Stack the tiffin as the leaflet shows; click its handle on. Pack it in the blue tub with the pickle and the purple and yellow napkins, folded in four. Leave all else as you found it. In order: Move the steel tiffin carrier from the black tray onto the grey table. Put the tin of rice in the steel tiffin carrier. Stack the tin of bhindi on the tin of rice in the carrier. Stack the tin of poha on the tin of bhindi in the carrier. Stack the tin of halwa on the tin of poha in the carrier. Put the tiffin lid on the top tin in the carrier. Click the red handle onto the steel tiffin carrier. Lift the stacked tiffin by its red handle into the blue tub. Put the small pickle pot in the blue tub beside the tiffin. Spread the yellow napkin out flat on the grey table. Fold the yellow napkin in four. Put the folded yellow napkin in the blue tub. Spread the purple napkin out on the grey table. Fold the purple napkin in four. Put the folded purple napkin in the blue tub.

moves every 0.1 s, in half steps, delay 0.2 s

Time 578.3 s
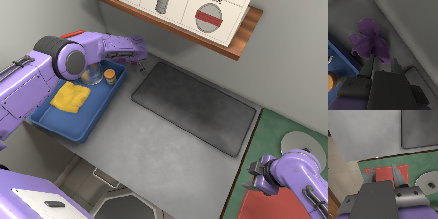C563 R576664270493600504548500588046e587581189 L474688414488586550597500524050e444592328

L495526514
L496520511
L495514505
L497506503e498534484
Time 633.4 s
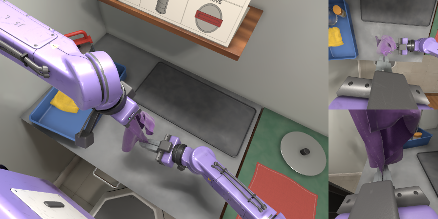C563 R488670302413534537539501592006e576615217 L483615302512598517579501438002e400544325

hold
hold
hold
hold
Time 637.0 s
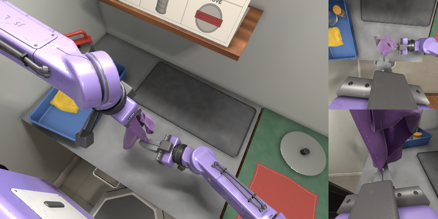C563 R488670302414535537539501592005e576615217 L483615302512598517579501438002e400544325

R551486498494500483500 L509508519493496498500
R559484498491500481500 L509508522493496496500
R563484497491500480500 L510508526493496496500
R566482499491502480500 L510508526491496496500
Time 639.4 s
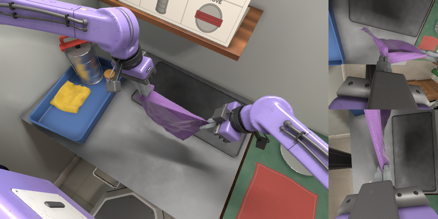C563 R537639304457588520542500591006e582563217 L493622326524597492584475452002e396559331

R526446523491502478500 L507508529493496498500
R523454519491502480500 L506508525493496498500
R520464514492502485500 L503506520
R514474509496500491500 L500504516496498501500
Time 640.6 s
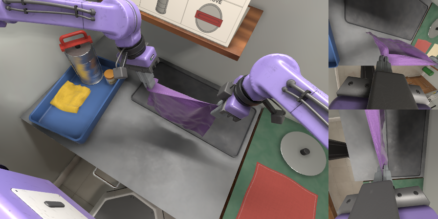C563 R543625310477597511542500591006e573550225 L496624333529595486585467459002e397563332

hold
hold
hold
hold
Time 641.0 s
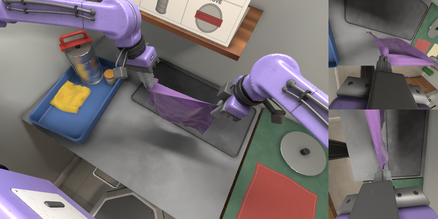C563 R543625310477597511542500591006e573550225 L496624333529595486585467459002e397563332

hold
hold
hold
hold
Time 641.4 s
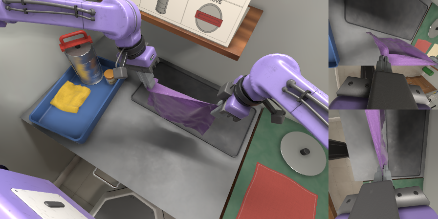C563 R543625310477597511542500591006e573550225 L496624333529595486585467459002e397563332

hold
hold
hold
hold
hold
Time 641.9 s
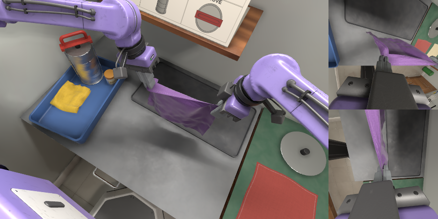C563 R543625310477597511542500591006e573550225 L496624333529595486585467459002e397563332

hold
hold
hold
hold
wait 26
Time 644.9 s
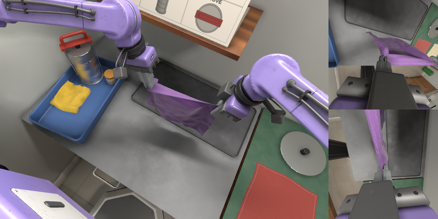C563 R543625310477597511542500591006e573550225 L496624333529595486585467459002e397563332

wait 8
R506500499 L494504501
R504504499 L494508501
R501510498 L492514500
R497522497500500502500 L491524496503502503500e497510503
R492532494 L488536493e499518504
R488544493 L487548491
R487552491502502501500e512524499 L487556489503500503500
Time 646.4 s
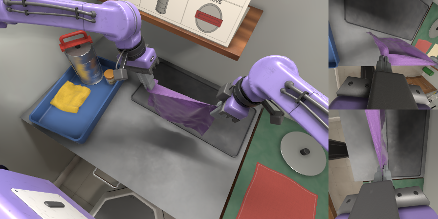C563 R543626310477597511542500591006e573551225 L496626333529595486585468459002e397563332

R489556490504502501500 L487560487505500503500
R490558486506502501500 L487560487
R490556482506500501500 L485558481504502501500
R486554477508500498500 L482554477504502501500
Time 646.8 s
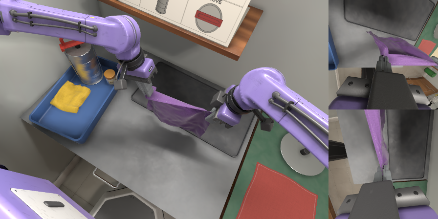C563 R541634309477597512543499590006e575554226 L494634331528595487586469459002e397566333

R483548471508500498500 L478550470504502499500
R481542463507500496500 L475544465504500499500e485520499
R480538460508500498500 L474542459504500499500
R477536456508500498500 L473540457504500499500
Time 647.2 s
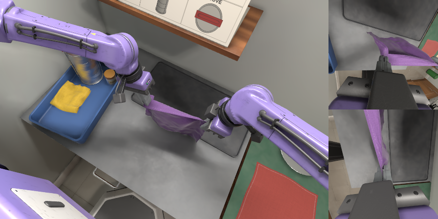C563 R539642307478596515543496590006e576556225 L493642329528595489585470458002e396569334

R477536456508498498500e509502479 L471538457506502501500
R477536454508498498500e508502482 L471536457
R477536454508500498500e506500484 L471536456504500501500
R477536454508500498500e505500486 L471538456504500499500
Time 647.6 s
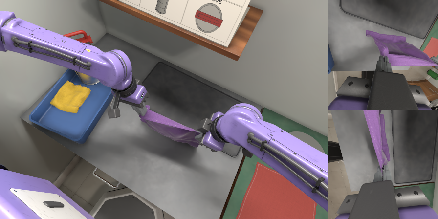C563 R535649299480596520543491590006e577555222 L489650321530595491585469457002e393571333

R477536454508500498500 L471538457
R477538456 L471540457
R477540456504500499500 L472540459502502501500
R478542458 L474544459502502501500
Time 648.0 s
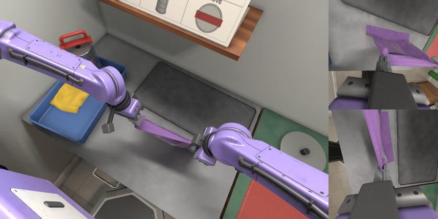C563 R532655292482595524543486589006e578555221 L485656314531595493585470457002e391574333

R478542458502500500500 L474544461
R478544458 L474546461
R478544458502498500500 L474544461
R478544460 L472546461502500501500e500528502
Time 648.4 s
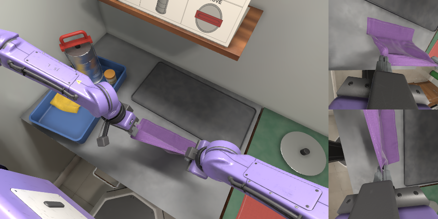C563 R528662286483595525543484589006e577555222 L481662308531595494585470456002e390576333

R480546460 L475546463
R481548461502500501500 L475548463
R481548461 L475550465
R481548463 L475552465
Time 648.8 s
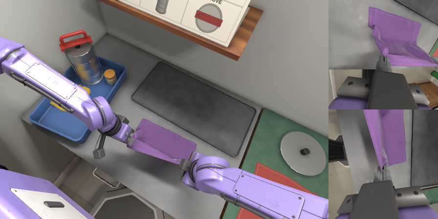C563 R524669279484595526543483589006e578559224 L477670301531595494585470456002e391581333

R481550463 L476552467
R481550463 L476550467
R481550463 L476552469
R483550465 L478552468
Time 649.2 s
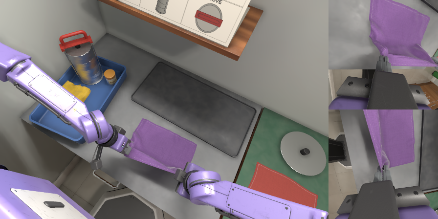C563 R521677274484595527543482589006e580567224 L474678296531595495585470456002e392586334

R484552467 L478554470
R486552468 L479554472
R487550472 L480550476
R490544476 L482546477
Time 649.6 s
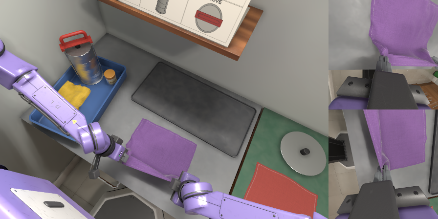C563 R519685269483595527543482589006e582577224 L472685291531595494585470456002e394592333

R491534481 L484536485
R494524485 L487526489
hold
L493508498
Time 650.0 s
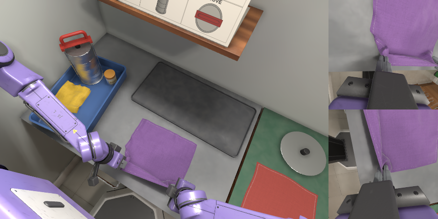C563 R516693264483595527543482589006e582585223 L469694287531595495585470456002e395597333

hold
hold
hold
hold
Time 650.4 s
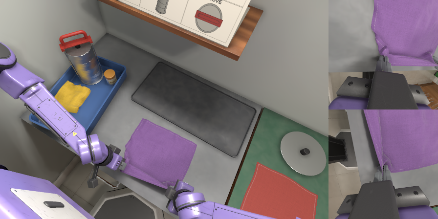C563 R516695264483595527543482589006e582587223 L469695286531595494585469456002e395599333

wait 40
R500500500500500500500 L500500500500500500500
hold
hold
hold
R500500500500500500500 L500500500500500500500
hold
hold
hold
hold
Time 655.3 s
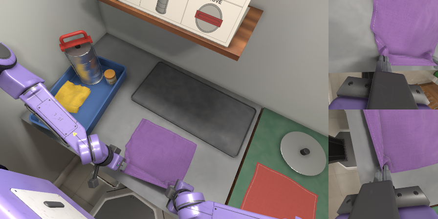C563 R516695264484595527543482588006e582587224 L469695286532594494584469456002e395599332

R500500498500500502523 L496500501500500502526
R499498496 L492502502501502504500
R499498494499498502500 L492500502
hold
hold
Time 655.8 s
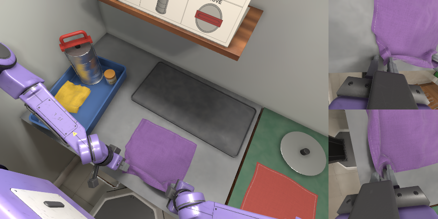C563 R516695264484595527543482588029e582587223 L469696286532595494585469456028e395599332

hold
R500498500 L498498500500500502500
R500498498498500500500 L496498501501500504500
R496496491494500499500 L491498504502502508500
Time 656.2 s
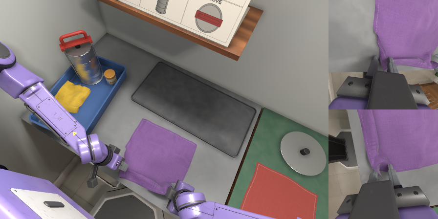C563 R516695263483595526543483589029e582586223 L468696286531595494585470456028e395598333

R491498481487502499500 L483500508501502514500
R487498472479502499500 L474500512501504522500
R488498466475502500500 L467502516501504529500
R488492468475502500500 L467496516503506528500
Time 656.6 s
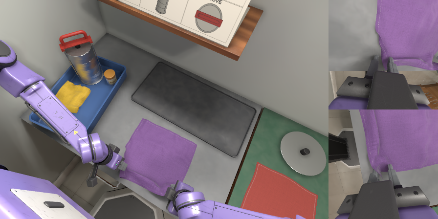C563 R515694262483596523543486589029e581585224 L466695287526597495586475455028e396597333

R489484472479502499500 L471488515504510526500
R491470481485500499506 L477474514505514521506
R495458489492500500500 L484460512506520517500
R499452496 L491452513505522511500
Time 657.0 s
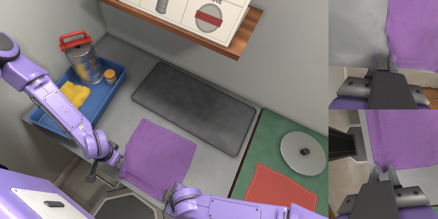C563 R513693257484598510544498590029e579581230 L461694289511599496586488451028e400593335

R502452501 L497452513504526509500
R506460509498500499512 L501460514504530507512
R508474517497500497500 L508474517503536505500e509478502
R512486524 L512486518503540503500e511482504
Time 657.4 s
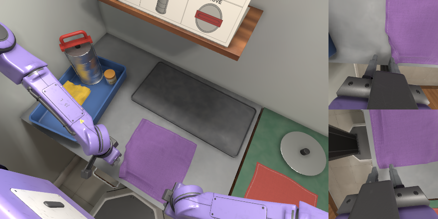C563 R513686256484598508544500590035e578573230 L459688291504600497581495442034e402586336

R515496529497500495500 L515494519500544502500e513490501
R518500531 L517498521500546500500
R518502531497500495500 L517500521500546500500
R518502531 L517500521500546500500
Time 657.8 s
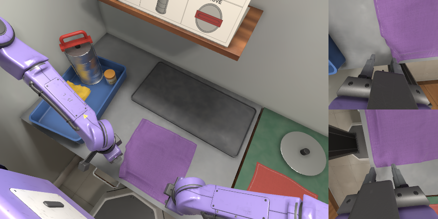C563 R515683259486599506544500590047e576569232 L461684294501600498567498425046e404583336

R516502531499502494500 L517500521502546500500
R516502531499500494500 L517500521502546500500
R518502531499500494500 L517500521502544500500e512498499
R517502529497500495500 L519500520500544500500e512500499
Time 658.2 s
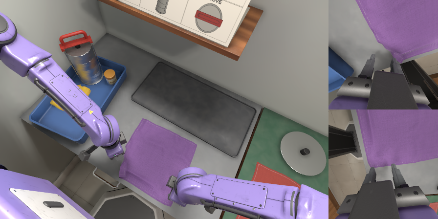C563 R518683264488599505544501590047e574567235 L464684297501600498544498410046e407581336

R517502529497502495500 L519500520500544502500
R517500529497502495500 L520500522500546502500
R518500531497500495500 L518500523500546500500
R518502531499500494500 L517500521500546500500
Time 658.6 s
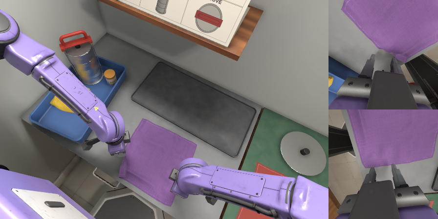C563 R521684270492600503545501589047e572566237 L467684301500600499517499401046e409580336

R518502531499500494500 L517500521502546500500
R518502531499500494500 L517500521502546500500e512502499
R518502531497500495500e495506512 L517500521502546500500e508502500
R518502531e496508509 L517500521500546500500e506504501
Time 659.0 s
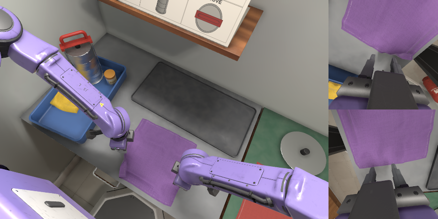C563 R524684275495600502545500589047e570566240 L470685305499600499490499400046e411579336

R517502529497502495500e494508510 L517500521500544500500e509502502
R514502525 L517500519500540500500e508500500
R511500520499500496500 L511500514500530500500e508498500
R508500515 L509500510502520500500e504500499
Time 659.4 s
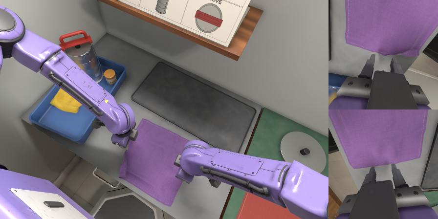C563 R527684280498600500545501589047e569567241 L473685308499600500465499406046e412579337

R504500507500500498500
hold
L500498500500502500500
hold
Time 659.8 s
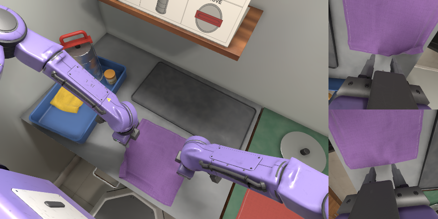C563 R528684282499600500545501589047e569568242 L475685310499600501454500411046e414579336

hold
hold
R500504500 L500502500
R500508498 L500506498
R500516498 L499514496
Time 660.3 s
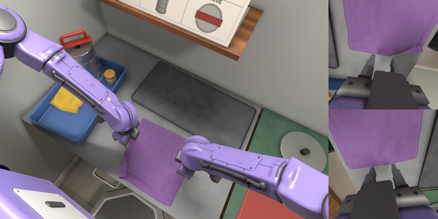C563 R528684282500600500545500589047e568568242 L474685310499600500453500412046e413579336

R499524496 L499522494
R499530496 L499530494500498500500
R497536495 L499536494
R499538494 L499538494
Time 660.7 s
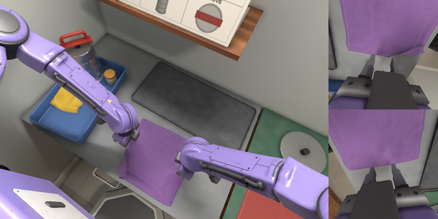C563 R528687282500600500546501589047e568569243 L474687309499600500454500411046e414580337

R499540494 L498538492
R499536494e496528509 L499534494
R497532495e498524507 L500532492500500498500
R499524496e499520504 L499524496
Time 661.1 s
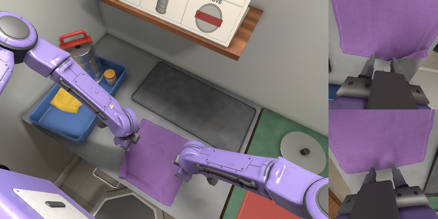C563 R527693281500600499546501589047e567573245 L474693309499600500454500411046e417584336

R500516498502500500500e499514502 L499516496e498516499
R500508498 L500508498
hold
hold
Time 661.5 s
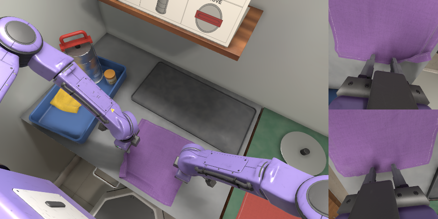C563 R527697280500600500546500589047e567576246 L474697308500600500454500411046e418587336

R500500500
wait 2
R500502500
R500504500 L500502500
R500506500 L500504500
R500506500 L500506500
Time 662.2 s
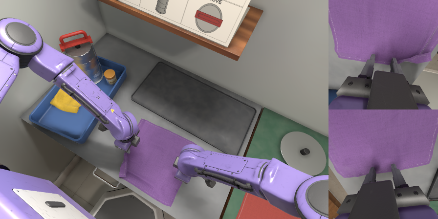C563 R527698280500600500545500589047e567577246 L474698307500600500454500411046e418588336

R500506500 L500506500
R500506500 L500506500
R500506500500500500493 L500506500500500500493
R498506500 L498506500
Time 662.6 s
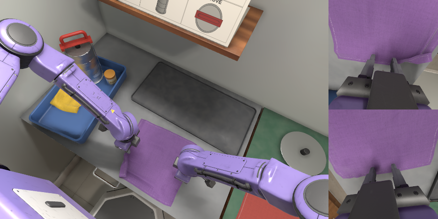C563 R527699280500600500545500589047e567578246 L474698307500600500454500411046e418588336

R498506500500500500493 L496506501500500500493
R496506501 L497506503
R497506503500500500493 L497504505500500500494
L495504505
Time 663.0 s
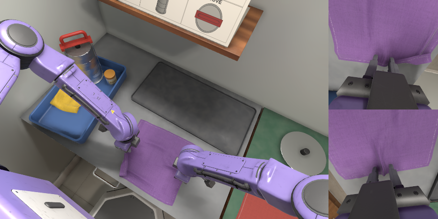C563 R527699280500600500545500589033e566578247 L474699307500600500454500411033e418588336

R497504503500500500495 L495506505500498500494
R497504503
R497504503500500500493 L495506503500500500493
R497506503 L495504505
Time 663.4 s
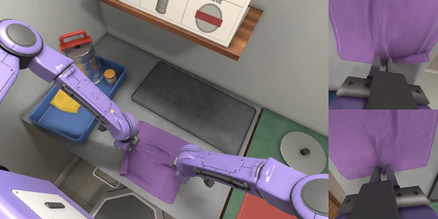C563 R527699280500600500545500589021e566578247 L473699308500600500454500411021e417588336

R497506503500500500494 L495504505500500500495
R495504503 L495506505
R495504503500500500497 L495506505502500500497
hold
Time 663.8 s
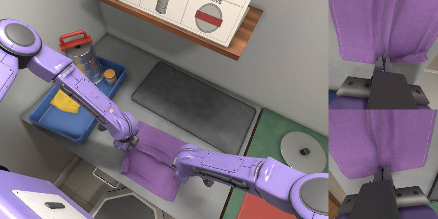C563 R526699281500600500545500589007e565578248 L473699308500600499454499411008e417588336

R497506503500500502497 L495506503500500502497
R497506503 L493506504
R497504503
R495504503 L493506504500500500500
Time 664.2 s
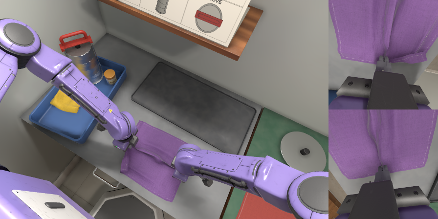C563 R526699281501600500545500589002e565578248 L473699308500600500455500411002e416588336

hold
hold
hold
hold
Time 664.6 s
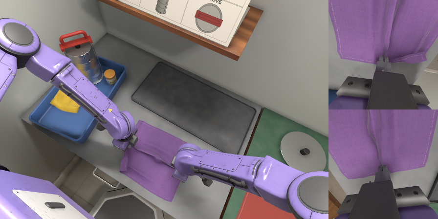C563 R525699281500600500546500589002e565578248 L472699308500600500455500411002e416588336

R500500500 L498500500
R500492500 L498492500
R500478500 L498478499
R500462498 L499464496
R501448496 L501450494
